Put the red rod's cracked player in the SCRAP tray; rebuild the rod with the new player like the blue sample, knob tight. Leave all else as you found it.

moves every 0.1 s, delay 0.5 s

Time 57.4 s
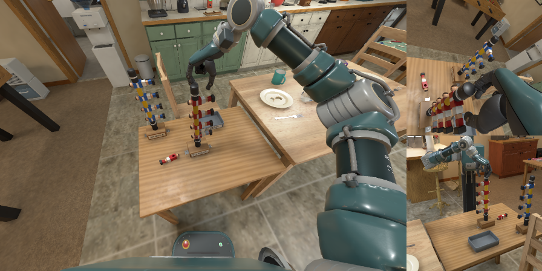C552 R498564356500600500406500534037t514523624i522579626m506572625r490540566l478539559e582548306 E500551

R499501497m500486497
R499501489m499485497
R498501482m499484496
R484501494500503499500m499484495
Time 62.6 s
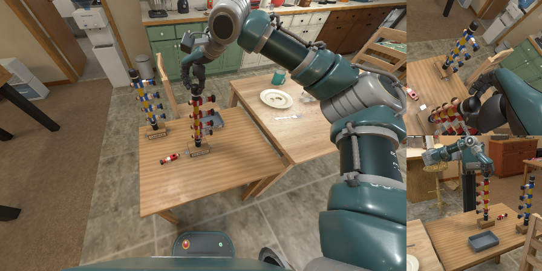C552 R493564356500600500429500571030t515524624i524570625m506569625r490540566l478539559e581544307 E500551

R499499499500499500500i500496501m500501500
R499499499500501500500i500496501
Rt500505499i500500499m500498499
R499499498t501510498i499498498m500495498r500500498l501500499
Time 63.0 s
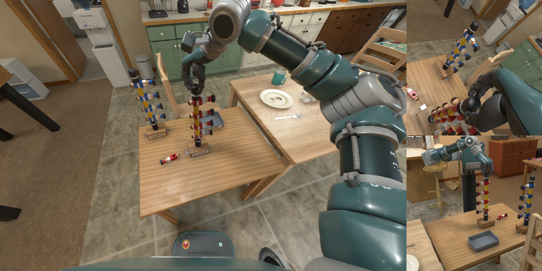C552 R493564356500600500429500571026t515524625i524565625m506564626r490540566l478539559e581544307 E500551

R499498498t501514497i499495498m500493498r500500497l501500497
Rt501512497m500495498
R499498499t501508499i499495499m500496499r500500497
Ri499495498r500500497l501500498
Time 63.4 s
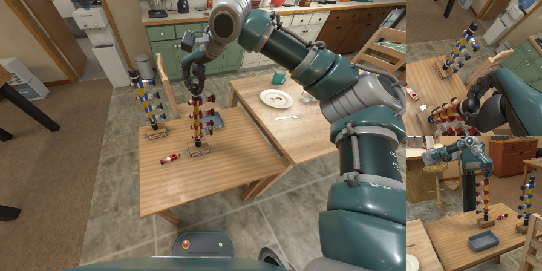C552 R493564356500600500429500571025t515523625i524562626m506564625r490540566l478539559e581544307 E500551

R499497499l501501498
R499495499t501509498r500500497l500501498
Rl500500498
Rr500501497l500500498
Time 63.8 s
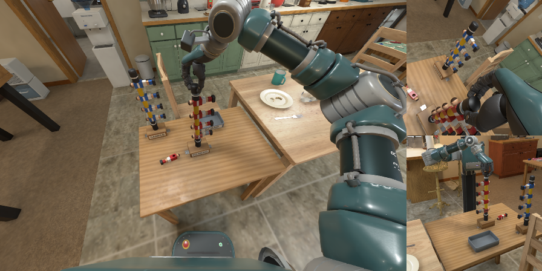C552 R493564356500600500429500571022t515526624i524563626m507563625r490540563l479539556e581544307 E500551

hold
hold
Rr500501498l500501499
hold
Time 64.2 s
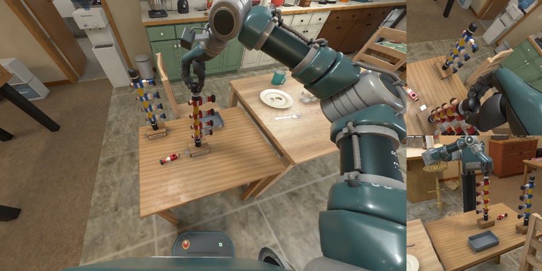C552 R493562356500600500429500571023t515525625i523563625m507563625r490540560l479540554e581543307 E500551

hold
Rr499501499l500501499
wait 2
R500487500e499491499
R502477502t500507498i500497499m499497499r500501500
R509480507500498500500l500500501
R516494513500496500500t500505499m500498499r500500501
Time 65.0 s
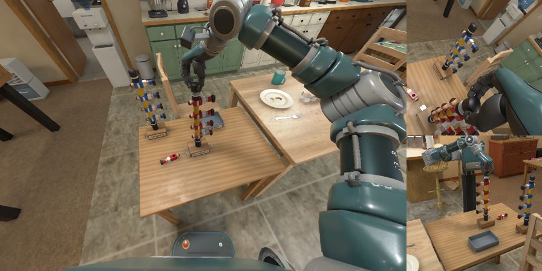C552 R493563356500600500429500571023t515525624i524563625m507563625r490542556l478542551e581543307 E500551

R526510521500494500500r500499502l501499502
R532522526500493500500
R534531527500493500500i499498499
R533535525500493500500r500500501l500500501
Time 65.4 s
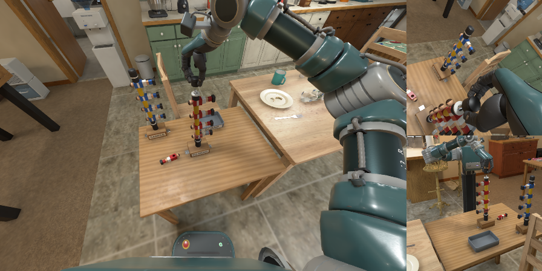C552 R495556358500600500429500570023t515525624i524563625m506563625r490543556l478542551e581540307 E500551

R530540520500495500500t501506499i499497500
R525544514501497500500t501507499e513522492
R520550507501500500500t501505499e514524490
R515552502t500504499i500497499e513523490
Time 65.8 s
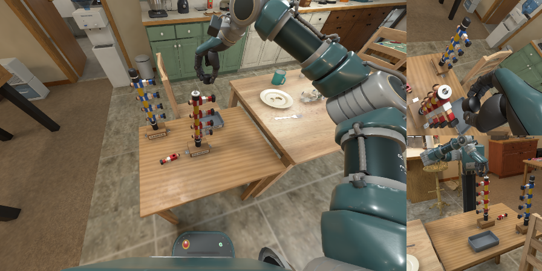C552 R507564368500600500422500563023t515525624i524563625m507563625r490542558l479541553e585547305 E500551

R511555498500503500500
R510555497500504500500r500500501
R509554495500504500500i500498499l501499501
R510555495500504500500
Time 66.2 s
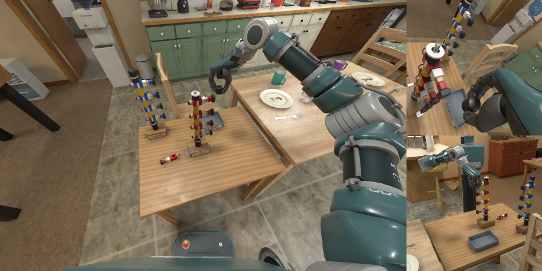C552 R519582375500600500420500559023t515525624i523563626m507563625r490542559l478541554e590557302 E500551

R510554494500504500500
R511555494500504500500e506521488
R511554494501504500500e505518489
R512554494501505499500
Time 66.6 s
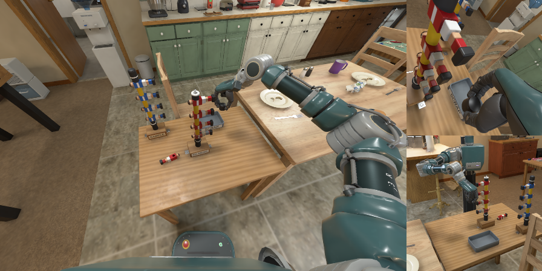C552 R523605374500600500422500563024t515525624i524563625m507563625r490542560l478541554e595566297 E500551

R511553494500504499500
R509550495500504500500
R505544497
R502537498
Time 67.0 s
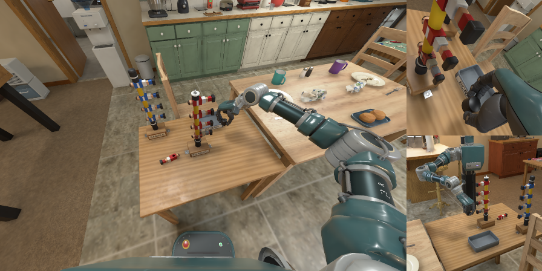C552 R528625373500600500425500567024t515525624i524563625m507563625r490542560l479540554e597574294 E500551

R499527499
R499519499
R499509499
hold
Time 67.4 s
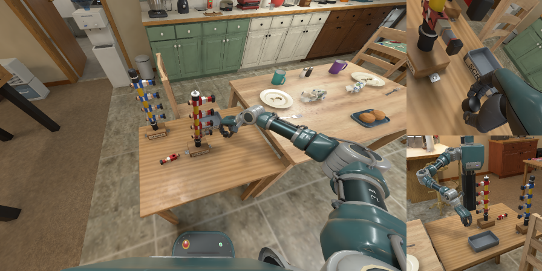C552 R532649371500600500429500571024t515525624i524563625m507563625r490542560l479540554e597584289 E500551

hold
hold
hold
hold
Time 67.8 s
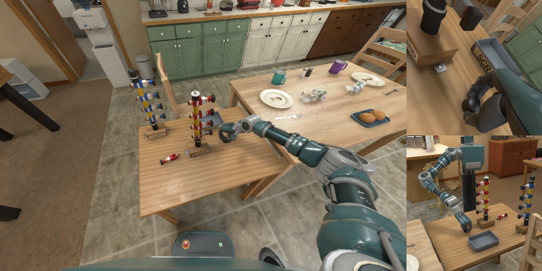C552 R533658371500600500429500571024t515525624i524563625m507563625r490542560l479540554e595588289 E500551

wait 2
R500499499500499500500t501502500i500499500m500499500
R500498499500498500500t500501500i500499500m500499500
R500498499500499500500t500499500i500501500m500501500
R499499499500501500500t500498500i500502500m500502500
R499499499t500498500i500503500m500503500
R499497499500499500500t500497500i500503500m500503500
R499486499500499500500t500492500i500510500m500511500r500500502l500500502
